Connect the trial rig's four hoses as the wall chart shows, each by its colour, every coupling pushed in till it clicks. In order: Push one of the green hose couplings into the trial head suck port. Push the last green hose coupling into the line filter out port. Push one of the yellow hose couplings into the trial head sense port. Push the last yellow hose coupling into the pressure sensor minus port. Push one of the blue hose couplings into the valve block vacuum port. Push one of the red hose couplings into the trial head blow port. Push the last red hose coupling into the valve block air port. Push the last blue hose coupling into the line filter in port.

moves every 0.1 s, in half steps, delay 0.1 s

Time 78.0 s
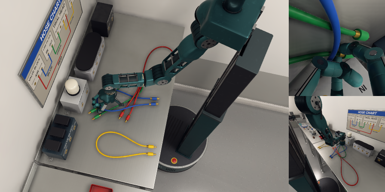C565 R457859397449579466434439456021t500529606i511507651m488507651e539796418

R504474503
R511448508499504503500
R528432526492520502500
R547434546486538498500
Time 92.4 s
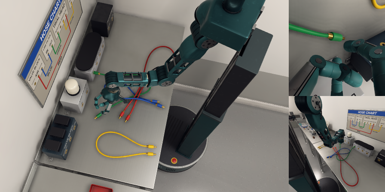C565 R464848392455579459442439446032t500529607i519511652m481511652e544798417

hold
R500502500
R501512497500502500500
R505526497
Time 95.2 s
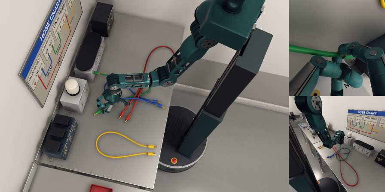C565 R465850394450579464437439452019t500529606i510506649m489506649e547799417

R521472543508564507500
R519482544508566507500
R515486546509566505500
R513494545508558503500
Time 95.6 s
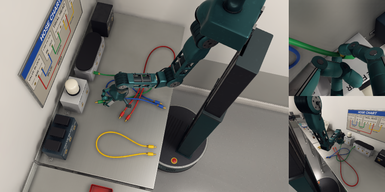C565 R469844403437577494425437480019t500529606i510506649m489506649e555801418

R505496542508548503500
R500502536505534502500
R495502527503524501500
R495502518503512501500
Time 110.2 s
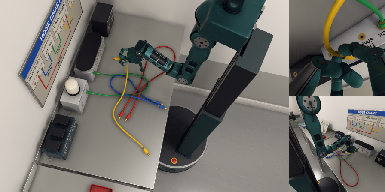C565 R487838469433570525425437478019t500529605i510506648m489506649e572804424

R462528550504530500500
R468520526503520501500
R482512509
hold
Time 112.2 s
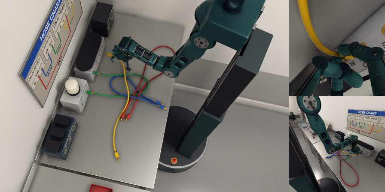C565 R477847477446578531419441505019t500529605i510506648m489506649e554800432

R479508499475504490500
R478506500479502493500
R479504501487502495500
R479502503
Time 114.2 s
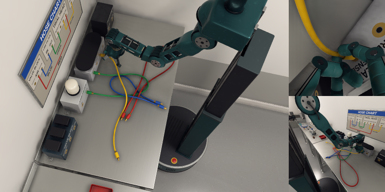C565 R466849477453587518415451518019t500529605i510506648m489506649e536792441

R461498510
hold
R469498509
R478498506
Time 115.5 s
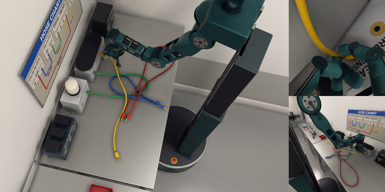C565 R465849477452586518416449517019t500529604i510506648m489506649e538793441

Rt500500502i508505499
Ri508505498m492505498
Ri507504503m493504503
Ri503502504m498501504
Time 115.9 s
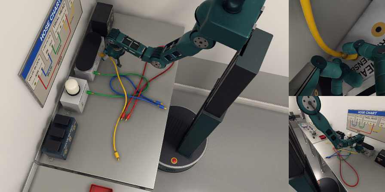C565 R466849477452586518416449517031t500530606i518510646m482511647e538793441

Rt500500498i498499503m503499503
Ri497498503m503498503
Ri498499502
hold
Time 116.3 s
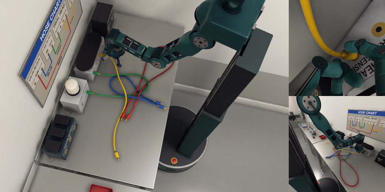C565 R466849477452586518416449517033t500529605i519511650m481511651e538793441

Ri500500501
Rt500500501i500500501
R500496500t500500502
R505476493503498505500
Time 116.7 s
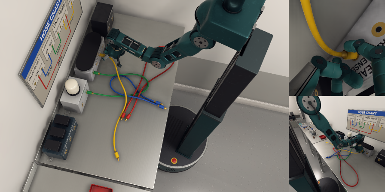C565 R466849477452586518416449517032t500530605i519511652m481511652e538793441

R511456481506496513500
R519456447507486514500
R523468414505474515500
R525480386503460512500
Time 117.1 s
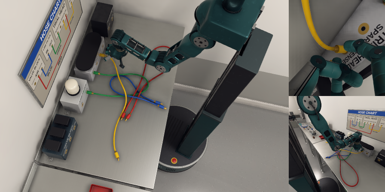C565 R469841470444581518419442509032t500530607i519511652m481511652e544796437

R521488374503450507500
R518492371502442504500
R515496375501438502500
R515498379501436502500
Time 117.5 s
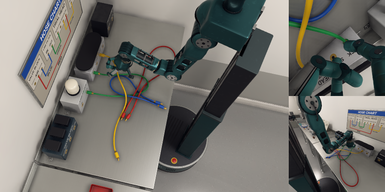C565 R473838444437578498424438479032t500529607i519511652m481511652e556801428

R513498385501436502500
R511500390499436503500
R508500392498436501500
R508502392500434500500
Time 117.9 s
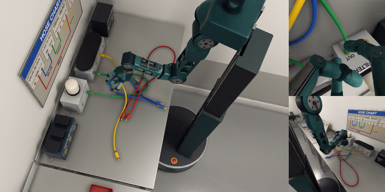C565 R476838419444577471442438448032t500530607i519511652m481511652e561802424

R506502393499436498500
R506504393499436498500
R503502392498436496500
R503504387500436496500
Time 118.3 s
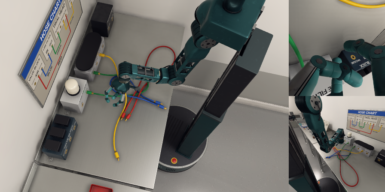C565 R479839396464578449471438427032t500529607i519511652m481511652e558802421

R502504381499436494500
R504508376499438494500
R503510372499440494500
R504514369501442493500
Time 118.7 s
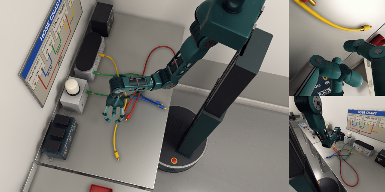C565 R481840371493579439504439421032t500530607i519511652m481511652e548799414

R504514371500448491500
R505518386501460493500
R505520409500470496500
R504524440501480497500
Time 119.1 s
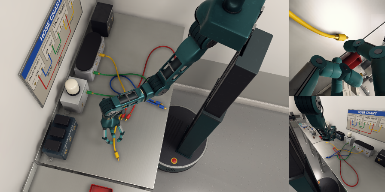C565 R483844346519579442527439426032t500530607i519511652m481511652e535790400

R502522463499488498500
R499514485
R498504496500500500500
hold
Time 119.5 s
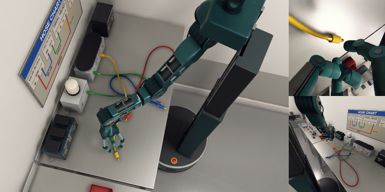C565 R483847339525579443532438428032t500530607i519511652m481511652e530785394

hold
R499514498500502500500
R498528496500504500500
R499536498500504500500
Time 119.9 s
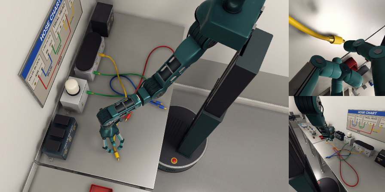C565 R483849339524579443531438428032t500530607i519511652m481511652e530785394

R499538498500504500500
R500536500
R500528500
R500518500
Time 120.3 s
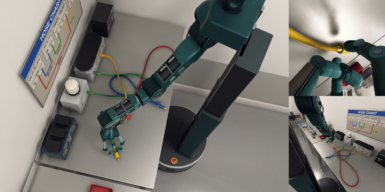C565 R483857338524579443529438427032t500529607i519511652m481511652e529783393

R500512500
hold
hold
hold
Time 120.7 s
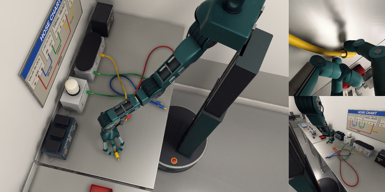C565 R483859338523579443529438427032t500530607i519511652m481511652e528783392

hold
Ri491495500m508495500
Ri482490490m518490490
Ri482490490m518490490
Ri486492491m517490489
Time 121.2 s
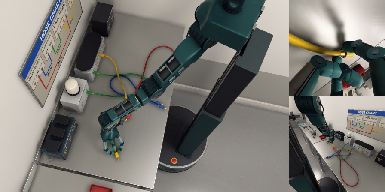C565 R483859338523579443529438427023t500530607i513508652m488507651e528783392

Rm517490488
hold
Rt500500499
hold
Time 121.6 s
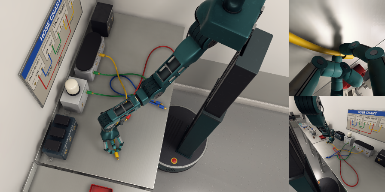C565 R483859338523579443529438427020t500529607i512507650m490506649e528783392

hold
R503478510499502503500
R509454522497504504500
R522446545496508506500
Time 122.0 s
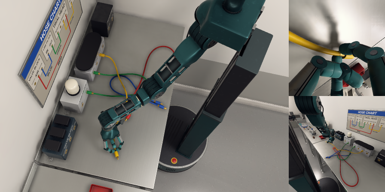C565 R483856340522579442529438427020t500530606i511507650m490506649e529784393

R535450568496512506500
R544452592496520506500
R550454609495526507500
R553458619495530507500
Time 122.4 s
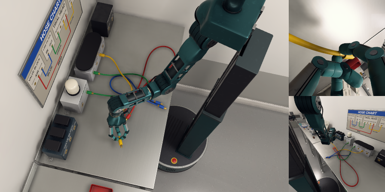C565 R490845354511578439524438425019t500529606i511507650m490506649e543795405

R552464621496534506500
R550466622498536505500
R549470625498538505500
R548474626500542504500
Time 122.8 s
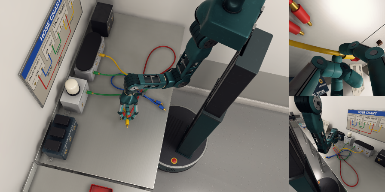C565 R499838380491577436509437423020t500530606i511507650m490506649e564803419

R546478627499544503500
R544480628502546504500
R542482628502548504500
R539484628504550503500
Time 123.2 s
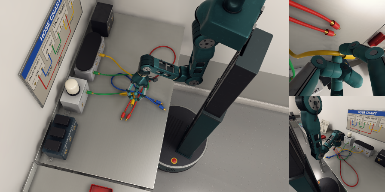C565 R508833406470576442486437424019t500529606i511507650m490506649e582803422

R538486628504550505500
R534488630506550504500
R531492629505552502500
R528494631504552500500
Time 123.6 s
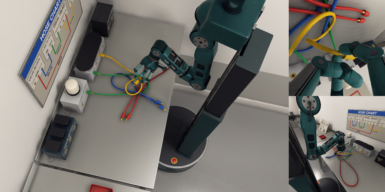C565 R514830433449575458463437432019t500530606i511507650m490506649e589802416

R526496632504552500500
R521498634503552501500
R516502634503552501500
R510504635503550501500
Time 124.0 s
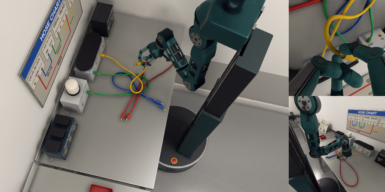C565 R518829460437575480441437449019t500530606i511507650m490506649e582803415

R505506635502550499500
R498510634500548500500
R491514633498546501500
R481518631497542499500
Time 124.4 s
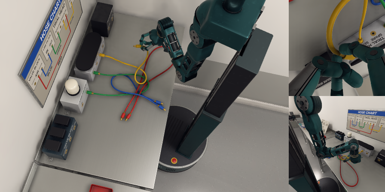C565 R518831489434575502428437472019t500529606i511507650m490506649e573803427

R471520628497540499500
R453526618496536497500
R438532610494534496500
R429534588494528496500
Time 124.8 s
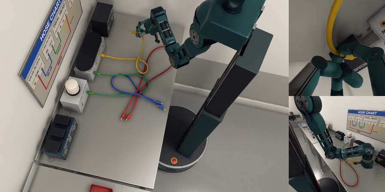C565 R510836515437576517423437494019t500530606i511507650m490506649e564800445

R429534559496522497500
R441530533498514496500
R454522515499510498500
R474512506499506498500
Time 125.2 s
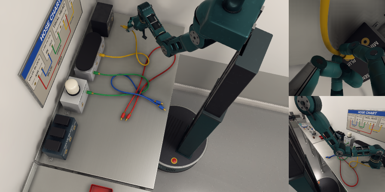C565 R497843526441578523421439507019t500529606i511507650m490506649e553793458

R489504501
hold
hold
R491508495499498498500
R481516493498496496500
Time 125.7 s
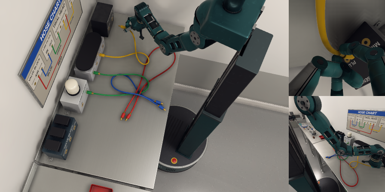C565 R495844527442578524421439509019t500530606i511507650m490506649e551791460

R470518492498496492500
R462518494498494487500
R461516497498494487500
R463510502498496492500
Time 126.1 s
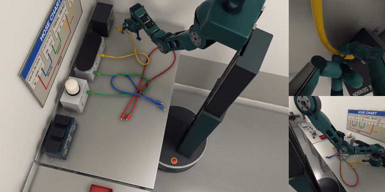C565 R489847525446581522418444507019t500530606i511507650m490506649e546788462

R472504502
R479500503499500498500
hold
hold
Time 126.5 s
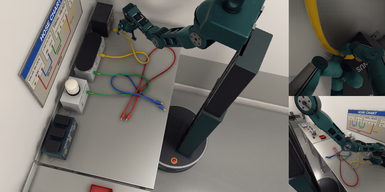C565 R483849526449584520416447506019t500529606i511507650m490506649e540783465

R500500500
hold
hold
R495500503
R490500503
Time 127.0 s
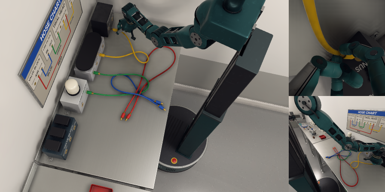C565 R483849526449584520415447506019t500530606i511507650m490506649e539783465

R487498504
R484500503
R484498503
R484498503
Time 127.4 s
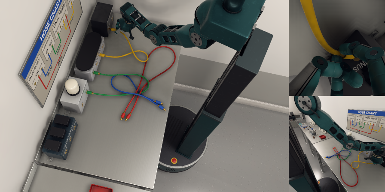C565 R480849526449584520415447506019t500529606i511507650m490506649e537781467

R484498503
R482496504
hold
hold
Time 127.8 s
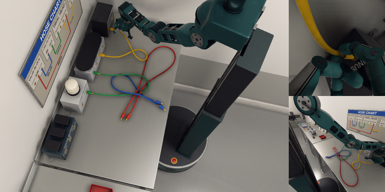C565 R478849527449584520415447507019t500530606i511507650m490506649e535778468

Rt500500501
hold
R490498503
R484498503
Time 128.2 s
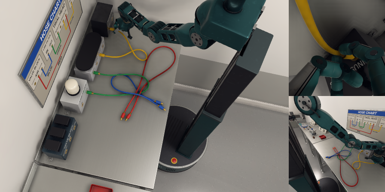C565 R478849527450584520415447507019t500530607i511507650m490506649e534777469

R476498505
R470496506504498503500
R464496508
R461496508t500500498
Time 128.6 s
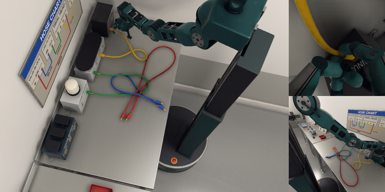C565 R477849527450584520415448507019t500530607i511507650m490506648e533775470

R460494508t500500499
hold
Rt500500501
R478498504
